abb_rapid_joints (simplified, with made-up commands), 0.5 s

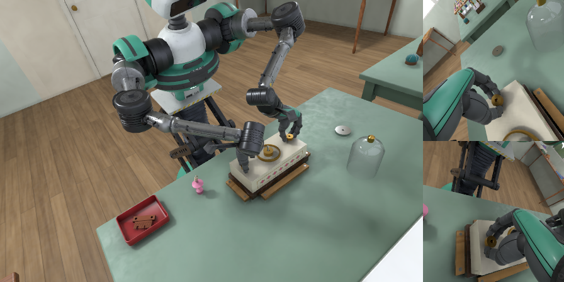R joints 97 24 -95 60 126 -98 -111, 515 -103 92, -1 -1 -100, -85 53 0, 19, tips 15 28 124, 25 61 127, 6 63 126, -10 40 66, -21 39 60. L joints 111 14 -113 84 89 -105 154, 515 94 92, 0 0 -100, -3 -100 0, 20, tips 15 -27 125, 24 -63 126, 6 -62 125, -10 -40 66, -21 -39 59. Torso joints 218. Base. Camera 966 -426 674, -68 35 -64, 56 81 -16
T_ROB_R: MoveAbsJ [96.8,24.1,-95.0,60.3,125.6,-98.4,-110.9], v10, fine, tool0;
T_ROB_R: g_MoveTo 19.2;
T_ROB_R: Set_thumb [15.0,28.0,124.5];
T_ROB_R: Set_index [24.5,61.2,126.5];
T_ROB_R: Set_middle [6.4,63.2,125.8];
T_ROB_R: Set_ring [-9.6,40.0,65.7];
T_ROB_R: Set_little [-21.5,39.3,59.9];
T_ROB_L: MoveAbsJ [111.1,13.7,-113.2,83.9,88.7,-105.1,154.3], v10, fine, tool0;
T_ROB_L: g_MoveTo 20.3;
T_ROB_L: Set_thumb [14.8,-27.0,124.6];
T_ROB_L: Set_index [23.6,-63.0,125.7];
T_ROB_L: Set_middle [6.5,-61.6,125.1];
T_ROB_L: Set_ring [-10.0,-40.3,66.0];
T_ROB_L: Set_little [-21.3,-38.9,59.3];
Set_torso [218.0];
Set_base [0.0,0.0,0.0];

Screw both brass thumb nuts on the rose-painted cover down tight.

T_ROB_R: MoveAbsJ [97.8,40.5,-96.1,81.6,125.4,-70.2,-73.5], v200, fine, tool0;
T_ROB_R: g_MoveTo 1.4;
T_ROB_R: Set_thumb [16.0,43.1,120.4];
T_ROB_R: Set_index [22.1,53.7,123.2];
T_ROB_R: Set_middle [6.0,55.8,122.5];
T_ROB_R: Set_ring [-9.6,39.9,60.5];
T_ROB_R: Set_little [-20.4,39.8,56.0];
T_ROB_L: MoveAbsJ [117.7,23.4,-118.1,104.1,71.8,-88.0,127.4], v200, fine, tool0;
T_ROB_L: g_MoveTo 1.6;
T_ROB_L: Set_thumb [16.4,-43.3,120.3];
T_ROB_L: Set_index [22.6,-55.3,123.6];
T_ROB_L: Set_middle [5.5,-54.3,122.6];
T_ROB_L: Set_ring [-10.0,-40.3,63.0];
T_ROB_L: Set_little [-20.8,-38.9,56.8];
Set_base [0.0,0.1,0.0];
